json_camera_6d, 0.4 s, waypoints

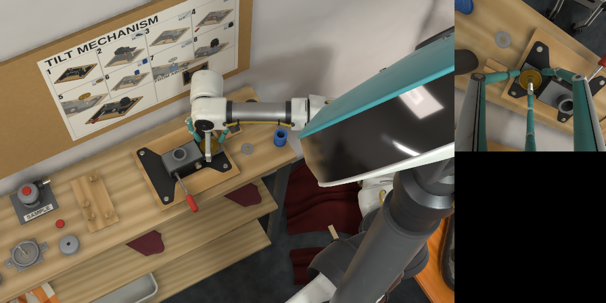R -49 -18 1773, 0 46 89, -88 42 -21, 57, tips 0 -33 199, 30 18 200, -31 18 199. Base. Camera 1610, 0 -46 -89
{"arm": {"position": [-0.049, -0.018, 1.773], "rotation": [0.471, 0.785, -0.403, -0.882, 0.420, -0.213], "gripper": 0.057, "thumb": [0.000, -0.033, 0.199], "index": [0.030, 0.018, 0.200], "middle": [-0.031, 0.018, 0.199]}, "base": [0.000, 0.000, 0.000]}

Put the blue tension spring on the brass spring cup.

{"arm": {"position": [-0.042, -0.043, 1.727], "rotation": [0.471, 0.785, -0.402, -0.882, 0.420, -0.213], "gripper": 0.057, "thumb": [0.000, -0.035, 0.200], "index": [0.030, 0.018, 0.199], "middle": [-0.030, 0.018, 0.199]}, "base": [0.000, 0.000, 0.000]}
